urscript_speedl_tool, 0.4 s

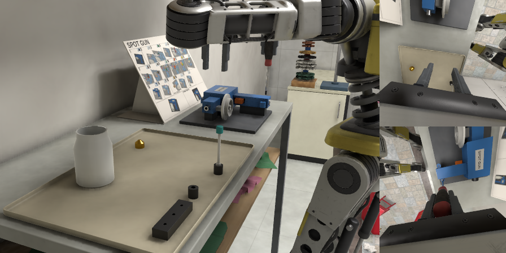R 274 160 1323, -1 100 -2, -93 0 36, 29. L 71 168 1048, 0 100 0, 89 0 -47, 46. Base. Camera 391, 0 31 95, 100 -1 0

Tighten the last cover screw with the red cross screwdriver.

speedl(in_tool([0.001, 0.001, 0.001, 0.05, 0.00, -2.24]), a=5) # right
rq_move(211) # right
speedl(in_tool([0.000, 0.000, 0.000, 0.00, 0.00, 0.00]), a=5) # left
rq_move(149) # left
set_base([0.000, 0.000, 0.000])
